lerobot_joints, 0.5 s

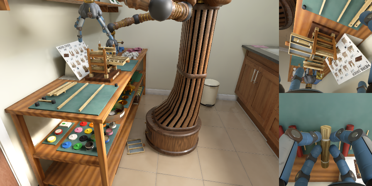R joints 53 82 -101 109 78 -82 25, 644 -245 894, 1 0 -100, 84 54 1, 27, tips 0 -24 179, 24 1 178, 1 23 178, -24 -2 178. L joints 67 90 -71 96 103 -98 -91, 674 404 1182, 5 -25 -97, 56 81 -18, 180, tips 0 100 179, 146 0 157, 0 -99 179, -145 0 158. Torso joints 334. Base. Camera 427 1475 1302, -3 -90 -44, -100 4 0
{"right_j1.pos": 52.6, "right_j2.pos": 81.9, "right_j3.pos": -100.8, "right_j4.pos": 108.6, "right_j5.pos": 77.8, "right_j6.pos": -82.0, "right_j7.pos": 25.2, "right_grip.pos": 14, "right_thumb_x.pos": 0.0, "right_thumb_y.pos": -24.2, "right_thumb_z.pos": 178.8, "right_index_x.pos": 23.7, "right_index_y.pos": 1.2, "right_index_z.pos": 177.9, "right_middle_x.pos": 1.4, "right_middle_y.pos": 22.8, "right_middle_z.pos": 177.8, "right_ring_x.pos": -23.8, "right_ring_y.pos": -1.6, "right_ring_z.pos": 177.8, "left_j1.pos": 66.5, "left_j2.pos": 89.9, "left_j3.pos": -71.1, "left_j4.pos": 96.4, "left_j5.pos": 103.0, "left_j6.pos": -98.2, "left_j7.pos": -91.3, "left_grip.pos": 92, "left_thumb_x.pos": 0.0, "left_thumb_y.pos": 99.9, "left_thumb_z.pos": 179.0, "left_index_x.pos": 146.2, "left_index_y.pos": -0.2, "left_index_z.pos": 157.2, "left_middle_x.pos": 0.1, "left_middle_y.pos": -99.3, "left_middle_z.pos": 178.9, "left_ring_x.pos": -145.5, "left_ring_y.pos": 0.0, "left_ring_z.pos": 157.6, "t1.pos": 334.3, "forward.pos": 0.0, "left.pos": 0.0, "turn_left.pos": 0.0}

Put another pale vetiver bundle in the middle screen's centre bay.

{"right_j1.pos": 48.9, "right_j2.pos": 83.9, "right_j3.pos": -97.8, "right_j4.pos": 122.3, "right_j5.pos": 79.2, "right_j6.pos": -86.5, "right_j7.pos": 42.9, "right_grip.pos": 6, "right_thumb_x.pos": 0.0, "right_thumb_y.pos": -15.6, "right_thumb_z.pos": 174.8, "right_index_x.pos": 15.7, "right_index_y.pos": -5.8, "right_index_z.pos": 174.4, "right_middle_x.pos": -4.6, "right_middle_y.pos": 13.8, "right_middle_z.pos": 173.8, "right_ring_x.pos": -14.7, "right_ring_y.pos": 3.5, "right_ring_z.pos": 173.9, "left_j1.pos": 66.5, "left_j2.pos": 89.9, "left_j3.pos": -71.1, "left_j4.pos": 96.3, "left_j5.pos": 103.0, "left_j6.pos": -98.2, "left_j7.pos": -91.3, "left_grip.pos": 92, "left_thumb_x.pos": 0.0, "left_thumb_y.pos": 99.8, "left_thumb_z.pos": 179.0, "left_index_x.pos": 146.1, "left_index_y.pos": -0.2, "left_index_z.pos": 157.3, "left_middle_x.pos": 0.1, "left_middle_y.pos": -99.7, "left_middle_z.pos": 178.8, "left_ring_x.pos": -145.5, "left_ring_y.pos": 0.0, "left_ring_z.pos": 157.5, "t1.pos": 333.6, "forward.pos": -0.1, "left.pos": 0.0, "turn_left.pos": 0.0}
